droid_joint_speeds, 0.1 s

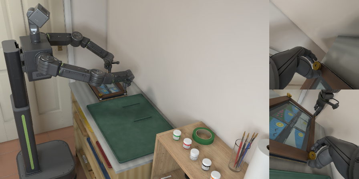R joints 74 28 -90 50 118 -53 -62, 640 -151 895, 0 1 -100, 35 94 1, 30, tips 12 18 105, 20 61 105, 5 61 105, -9 34 55, -18 33 50. L joints 87 9 -120 54 72 -82 124, 636 159 895, 0 0 -100, -33 -94 0, 30, tips 13 -18 105, 20 -61 105, 5 -60 105, -8 -34 56, -18 -33 50. Torso joints 768. Base. Camera -142 -1773 2000, 40 75 -52, 90 -44 6

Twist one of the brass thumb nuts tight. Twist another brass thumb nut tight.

[0.01, 0.09, -0.04, 0.19, -0.07, 0.17, 0.27, 0.74, 0.000, 0.000, 0.000, 0.000, 0.000, 0.000, 0.000, 0.000, 0.000, 0.000, 0.000, 0.000, 0.000, 0.000, 0.000, 0.05, 0.09, -0.03, 0.20, -0.09, 0.10, -0.08, 0.77, 0.000, -0.010, 0.000, 0.000, 0.000, 0.000, 0.000, 0.000, 0.000, 0.000, 0.000, 0.000, 0.000, 0.000, 0.000, 0.000, 0.000, 0.000, 0.00]
